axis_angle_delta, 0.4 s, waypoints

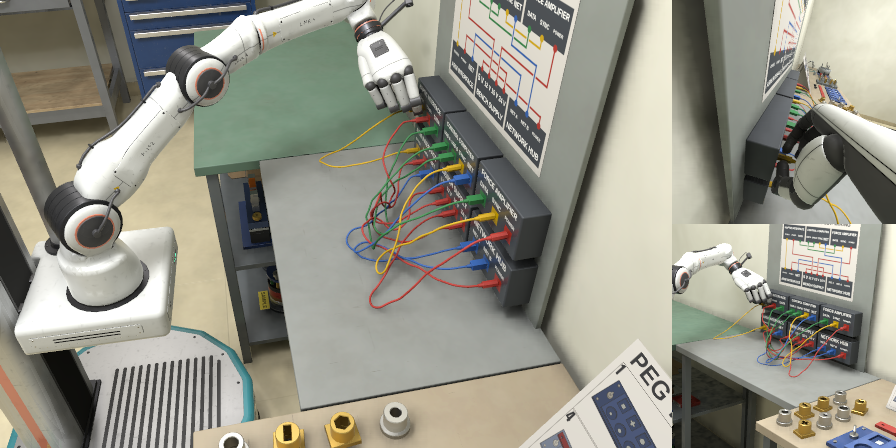R 776 186 162, 38 -15 -91, -5 -99 14, 5, tips 24 48 154, 25 86 157, 9 61 101, -14 58 89, -31 56 80. Base. Camera 428 -953 775, 11 78 -62, 99 -16 -3

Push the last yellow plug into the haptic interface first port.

position: -0.2 0.0 0.1; thumb: 0.0 0.0 0.0; index: 0.0 -0.1 0.0; middle: -0.1 0.1 0.5; ring: 0.0 0.0 0.5; little: 0.1 0.0 0.3
base: 0.0 0.0 0.0
